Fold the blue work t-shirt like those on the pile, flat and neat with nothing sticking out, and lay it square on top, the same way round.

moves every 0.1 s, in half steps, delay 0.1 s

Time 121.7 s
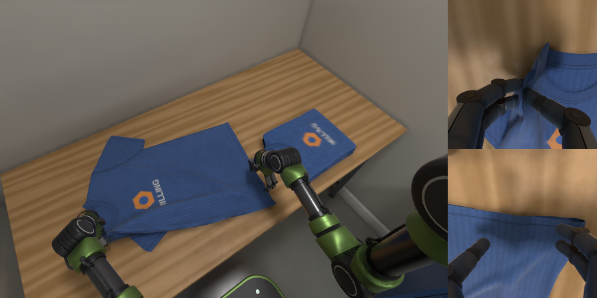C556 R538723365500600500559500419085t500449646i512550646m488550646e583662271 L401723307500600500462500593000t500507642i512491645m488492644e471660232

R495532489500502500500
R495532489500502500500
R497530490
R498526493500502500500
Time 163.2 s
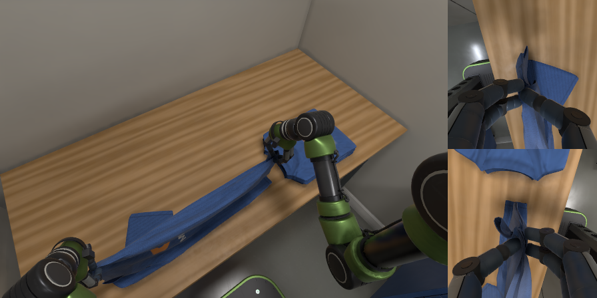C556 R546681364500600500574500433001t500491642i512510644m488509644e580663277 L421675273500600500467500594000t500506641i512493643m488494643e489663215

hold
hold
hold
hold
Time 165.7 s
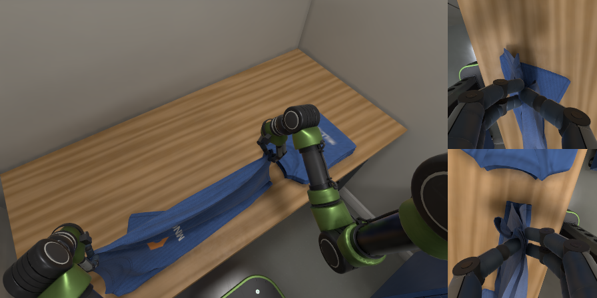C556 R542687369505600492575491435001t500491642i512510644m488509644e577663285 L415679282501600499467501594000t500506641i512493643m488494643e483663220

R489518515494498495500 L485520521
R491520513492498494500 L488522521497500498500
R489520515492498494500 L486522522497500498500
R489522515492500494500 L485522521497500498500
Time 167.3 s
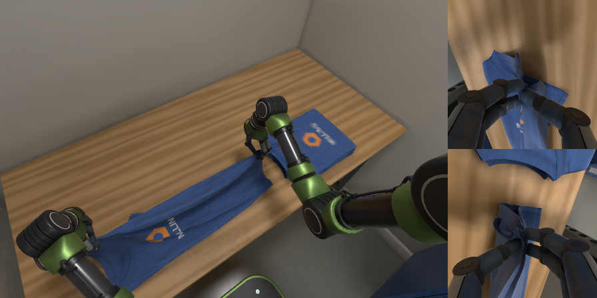C556 R535702379519594472573467440001t500492642i512510645m488509644e569659304 L405697296508599489468513594000t500506641i512493643m488494643e471660231

hold
hold
hold
hold
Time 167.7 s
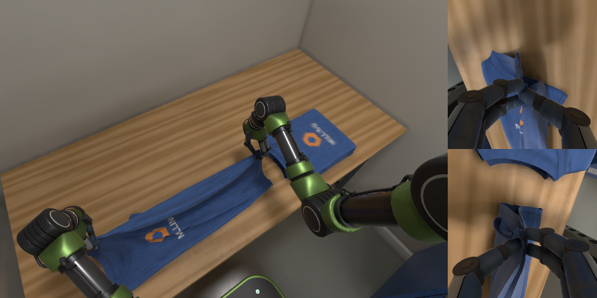C556 R534703379520594472573467440001t500492642i512510645m488509644e569658305 L405698296508599488468514594000t500506641i512493643m488494643e470660231

R504500498 L502500497 B501500500
R505500494 L505500494 B503500500
R508498489 L508500489 B505500500
R511498485 L509498484 B508500500
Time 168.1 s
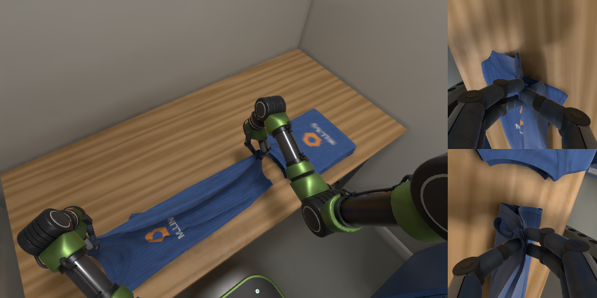C556 R535703380519594472573467440001t500492642i512510645m488509644e568658305 L405698296508599488468514594000t500506641i512493643m488494643e470660231

R514498481 L512498479 B510500500
R516500477 L515498476t500481489 B512500500
R519500474 L519500474 B513500500
R521498471 L522498469i500517492 B515500500
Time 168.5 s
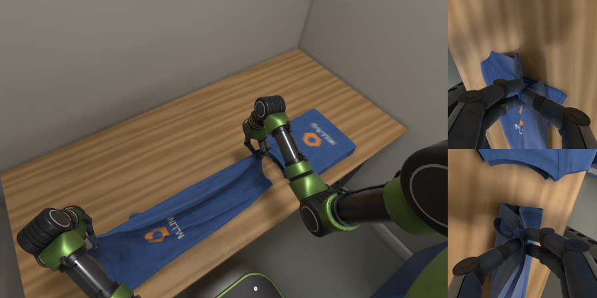C556 R534703380519594472573467440001t500492642i512510645m488509644e568659306 L405698297508599489468513594000t500506641i512493643m488494643e470661232

R524498468 L522498466 B516500500
R523498465 L523498465t500480489 B517500500
R523498465 L522500466m500516492 B517500500
R523500465 L525500466 B516500500
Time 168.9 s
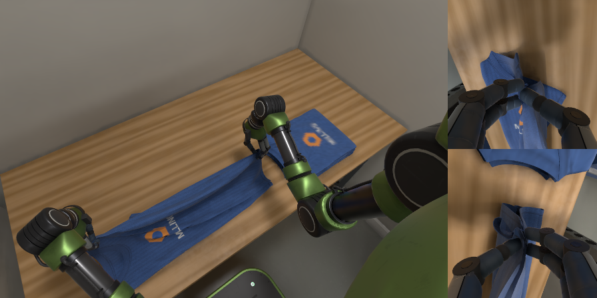C556 R534703380519594472573467440001t500492642i512510645m488509644e566661306 L404697297508599489468513594000t500505641i512494644m488494643e471662234

R524500468 L524498468t500480488i500518491m500517492 B516500500
R524498468 L524498468 B515500500
R521498468 L520498470 B514500500
R517498473 L518500471 B512500500
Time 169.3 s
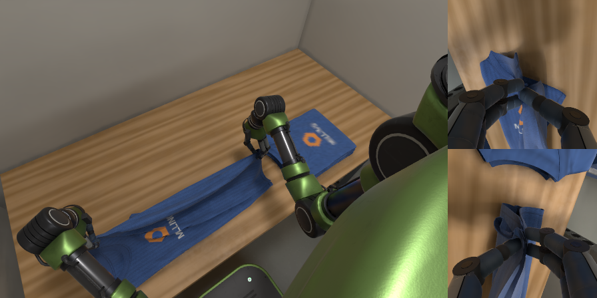C556 R534703380519594472573467440001t500492642i512510645m488509644e565662306 L405698297508599489468513594000t500505641i512494644m488494644e472662235

R516498475 L516498475 B511500501
R514498481 L514498478 B509500501
R512500484 L511498485 B507500500
L508498489
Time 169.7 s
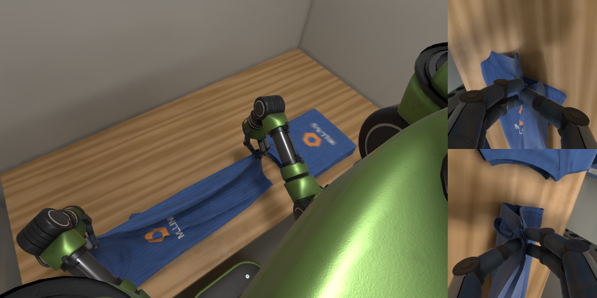C556 R534703380519594472573467440001t500492642i512510645m488509644e564662305 L404698297508599489468513594000t500505641i512494644m488494644e472663236

R505500494 B502500500
hold
hold
R501498498
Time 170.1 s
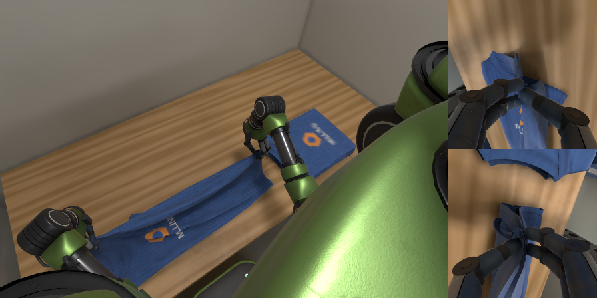C556 R534703380519594472573467440001t500492642i512510645m488509644e564662305 L405697296508599489468513594000t500505641i512494644m488494644e473663236

hold
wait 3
R501498498
Re499508504 L501496498e496508502
R501496498e498520506 Le494520505
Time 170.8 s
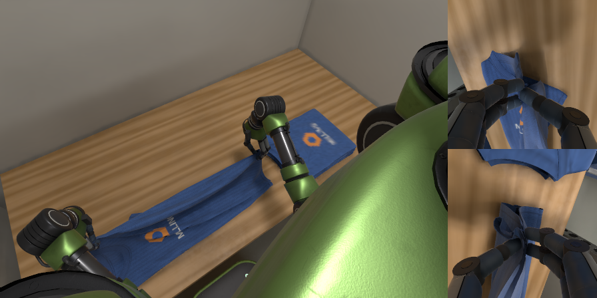C556 R534703380520594472573467440001t500492642i512510645m488509644e564662305 L405697296508599488468514594000t500505641i512494644m488494644e473663236

Re496532509 Le490532507
Re496538512 Le489538509
R501498498e496540512 L501500498e487540511
R501500498e496536512 Le489538509
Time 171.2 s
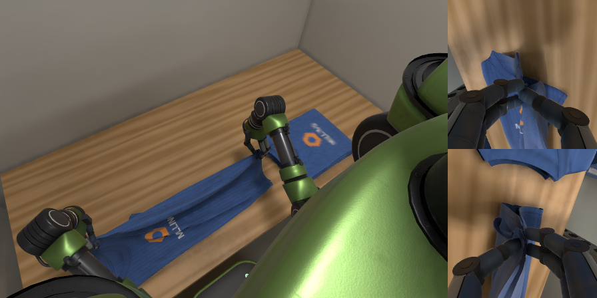C556 R534703380520594472573467440001t500492642i512510645m488509644e563667306 L405697297508599489468513594000t500505641i512494644m488494644e472667237

Re497530510 Le490530507
hold
hold
hold
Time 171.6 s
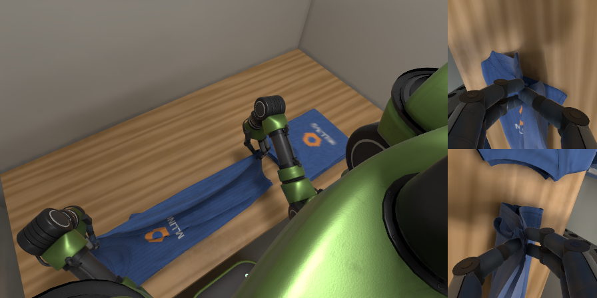C556 R534703380519594472573467440001t500492642i512510645m488509644e563672307 L405697297508599489468513594000t500505641i512494644m488494644e470672238

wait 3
R501500498
R502506497 L500502500
R503512492 L500504500
R505518489 L499506502
R504520488 L499506502
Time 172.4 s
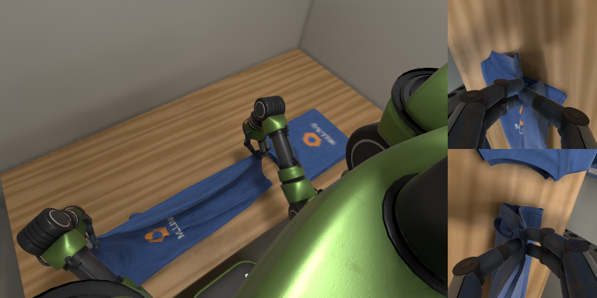C556 R534704380520594472573467440001t500492642i512510645m488509644e563672307 L405698297508599488468514594000t500505641i512494644m488494644e470672238

R504520488 L499506502
R503520490498500499500 L499506502498500499500
R503520492 L499506502
R503520492 L498506503
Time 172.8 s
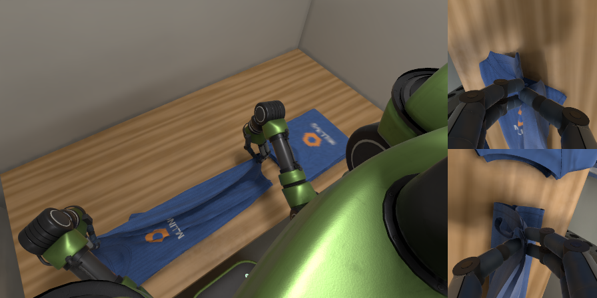C556 R535707378520594472573467440001t500492642i512510645m488509644e564672304 L404699297508599488468514594000t500505641i512494644m488494644e470672239

R502520494498500499500 L498508503
R502520494 L496508505
R502520494497500498500 L499508504498502499500
R502518494 L498508506
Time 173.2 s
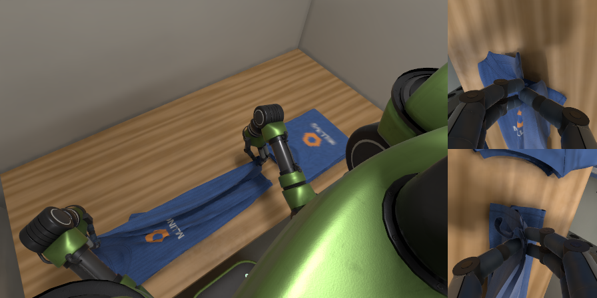C556 R535711377520593471573465441001t500492642i512510645m488509644e564672304 L404701298509599487468515594000t500505641i512494644m488494644e469672239

R501518496497500498500 L496510505
R501516498497502498500 L496510505
R501516498497500498500 L496510505498500499500
R501514498497500498500 L496508505
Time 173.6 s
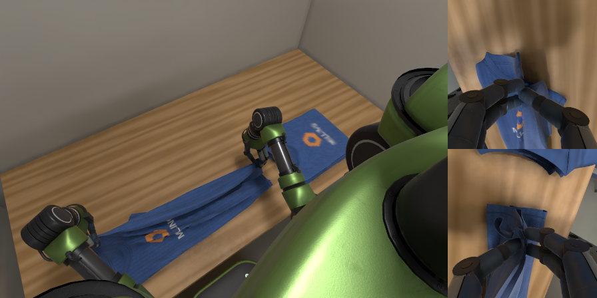C556 R535714376522592469572463441001t500492642i512510645m488509644e564672304 L403702299509599487469516594000t500505641i512494644m488494644e468672240

R501508498497500498500 L498506503
hold
hold
hold
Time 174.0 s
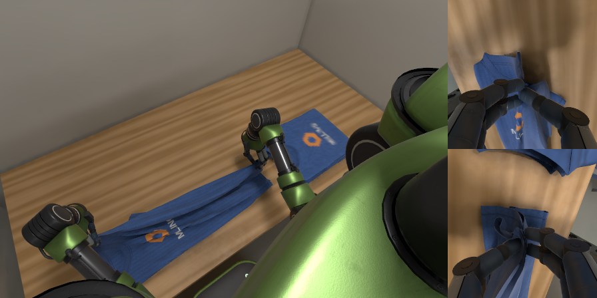C556 R535716376523591467571461442001t500492642i512510645m488509645e564672304 L403704300510598486469517594000t500505641i512494644m488494644e468672241

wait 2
R500502500498500499500 L499502502
R499506502497500498500 L496506505
R495508506494500495500 L497510508498500499500
R493508510490500493500 L496510509
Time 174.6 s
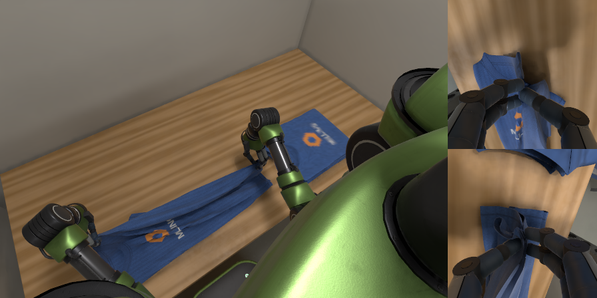C556 R535716377523591466571460442001t500492642i512510645m488509645e564672305 L402704300510598486469517594000t500505641i512494644m488494644e467672241

R489508515486498492500 L494510508496500499500
R487508518484498491500 L494510508
R488508521485500489500 L494512508497500498500
R485506524485500489500 L494514508
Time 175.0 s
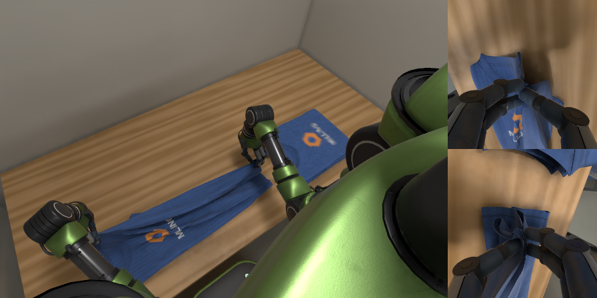C556 R533718379528587460570453446001t500492642i512510645m488509645e561671311 L401706302511598484469519593000t500505641i512494644m488494644e466672242

R487506525484500488500 L494512508498500499500
R485506524484500488500 L494512508498500499500
R485506524485500489500 L493512510498500499500
R486506522487500491500 L493512510497500498500
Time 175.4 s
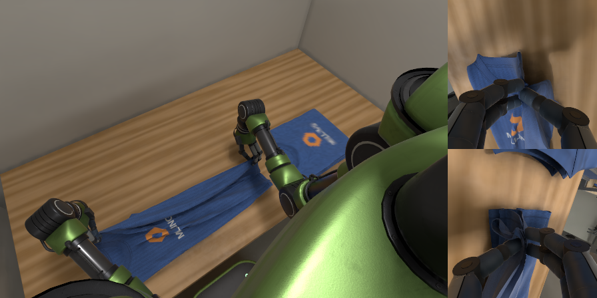C556 R531719383533581452566444450001t500492641i512510645m488509645e557669321 L400708304512598483470520593000t500505641i512494644m488494644e464671244

R488506521487500491500 L494512508
R489506519489500492500 L494512508497500498500
R489506519488500493500 L494512508
R489506519489500495500 L493512510498500499500
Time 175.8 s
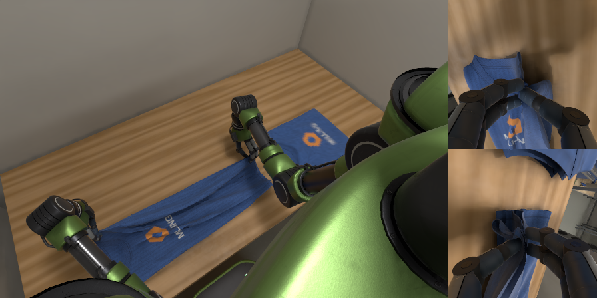C556 R529720386538575446562436455001t500492641i512510645m488509645e553666329 L399711305513597481470522593000t500505641i512494644m488494644e462671245

R487506518490500493500 L493514510498500499500
R487506518490500493500 L493512510
R487506518490500493500t500521488 L494512508498502499500
R490506517490500493500 L494512508498502499500
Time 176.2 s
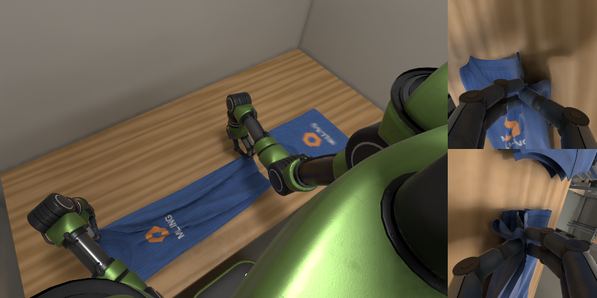C556 R527721390541570441560431459001t500492641i512510645m488509645e549662336 L398713307514597480470524592000t500505641i512494644m488494644e460671247

R490506517492500494500 L494512508497502498500
R491506516492500494500 L496512509
R489504515494500495500 L496510509
R491502513494500495500 L495510506498500499500
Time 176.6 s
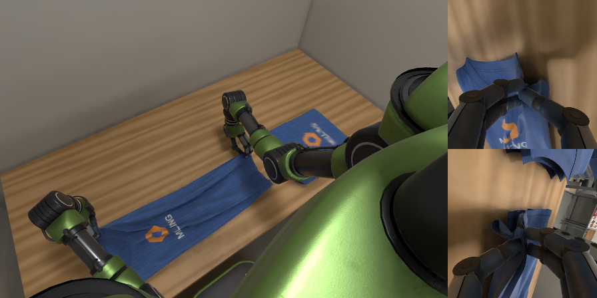C556 R525723393543565437557426463001t500492641i512511645m488509645e546658343 L397715309515596478471525592000t500505641i512494644m488494644e459670249

R494502508 L496506505
R498500503
hold
hold
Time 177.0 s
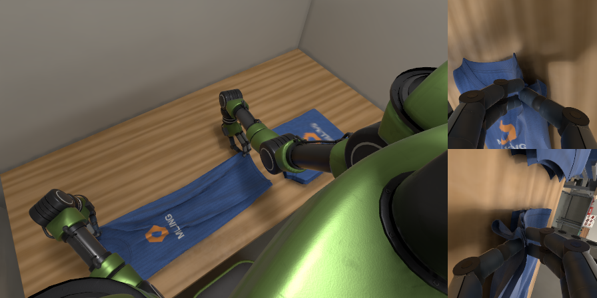C556 R523723395545562435555424466001t500492641i512511645m488509645e543654348 L396717310515596477471526592000t500505641i512494644m488494644e457670250

hold
hold
hold
hold
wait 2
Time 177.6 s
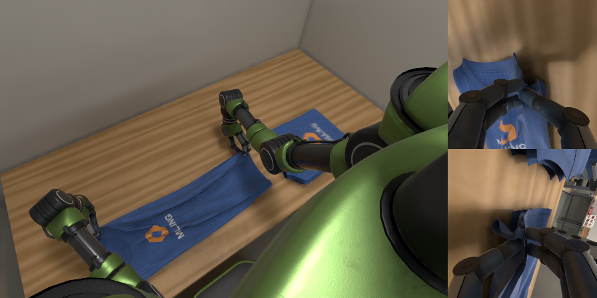C556 R523723395545562435555424466001t500492641i512511645m488509645e543654348 L396717310515596477471526592000t500505641i512494644m488494644e457670250

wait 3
R499502502 L499504502498502499500
R496504505 L496508505
R496506509 L494512508497500498500
R495506511 L493514510
R493506512 L493514510497500498500
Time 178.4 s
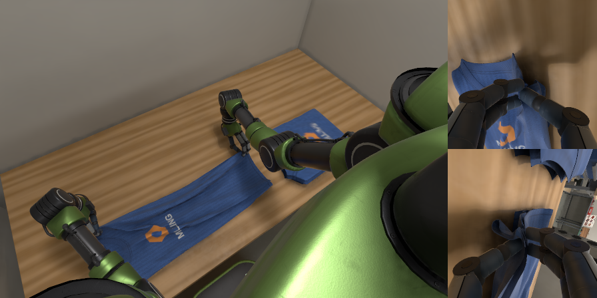C556 R523724396545562435555424466001t500492641i512511645m488509645e542653349 L395718311516596476472528592000t500505641i512494644m488494644e456669251

R492508511 L493514510
R492508511 L493516510497502498500
R493508512 L493516510
R493508512 L492516511497500498500
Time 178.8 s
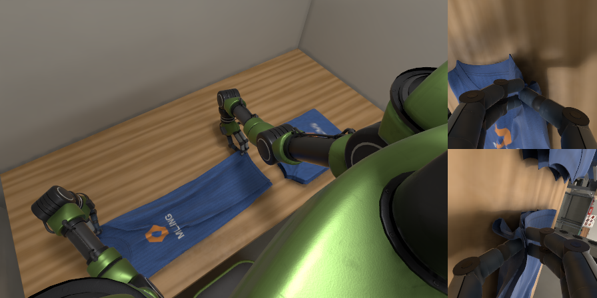C556 R521726398545561435555424466001t500492641i512511645m488509645e541650353 L394721313517595474473530592000t500505641i512494644m488494644e454668253

R493506512 L492516511
R492506511 L492516511497500498500
R492506511 L493514510497500498500
R492504511 L493514510
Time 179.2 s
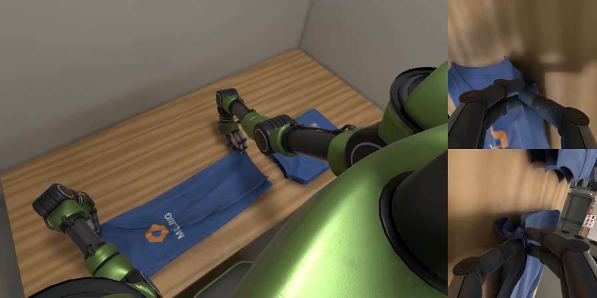C556 R520727400545561435555424466001t500492641i512511645m488509645e538645358 L392724315519594472473532591000t500505641i512494644m488494644e452667256

R495504511502500501500 L495514511497500498500
R495504511503500502500e485458534 L495512511
R494504508505500504500e492472521 L493512510497500498500
R494502508506500505500 L494512508
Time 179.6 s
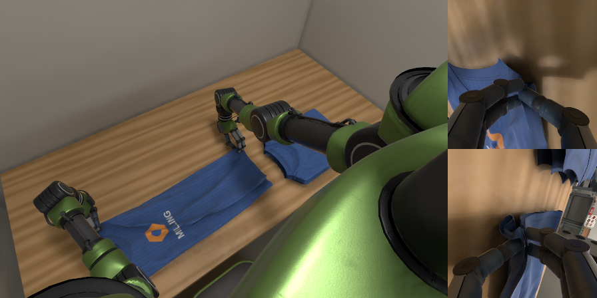C556 R518729403544562436555424465001t500492641i512511645m488509645e535637364 L391726317520593471474534590000t500505641i512494644m488494644e449666259

R495500506508500506500 L493510510498500499500
R496500505508500506500 L494510508498500499500
R498502506508500506500 L495510506
R498502506508500506500 L495510506498500499500
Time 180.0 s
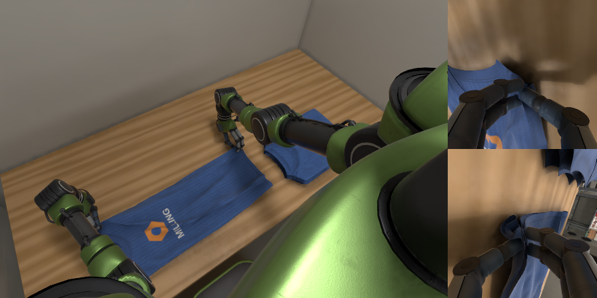C556 R517729405542566438558428462001t500492641i512511645m488509645e536639363 L390729319521593469474536590000t500505641i512494644m488494644e447664261

R498500506508500506500 L497508508498500499500
R498500503508500506500 L495508506498500499500
R498498503508500506500 L496506505498500499500
hold
